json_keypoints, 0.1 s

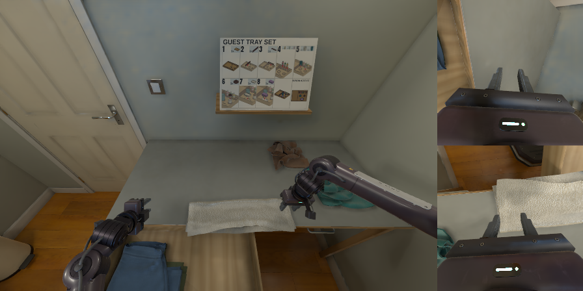R 421 -310 866, 0 5 -100, 0 100 5, 46. L 412 301 909, 71 0 -70, 70 0 71, 34. Base. Head 0 43. Camera 137 0 1515, 73 0 -68, 0 -100 0
{"right": {"points": [421.1, -315.7, 985.7, 421.4, -342.7, 864.2, 421.4, -277.2, 867.4]}, "left": {"points": [326.7, 300.7, 993.6, 430.9, 300.7, 928.3, 393.2, 300.6, 890.2]}, "base": [0.0, 0.0, 0.000], "head": [0.001, 0.750]}

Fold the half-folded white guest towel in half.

{"right": {"points": [422.5, -337.4, 972.4, 422.6, -360.1, 850.1, 422.9, -294.8, 855.5]}, "left": {"points": [326.4, 299.9, 993.6, 430.5, 299.9, 928.3, 392.9, 299.7, 890.2]}}
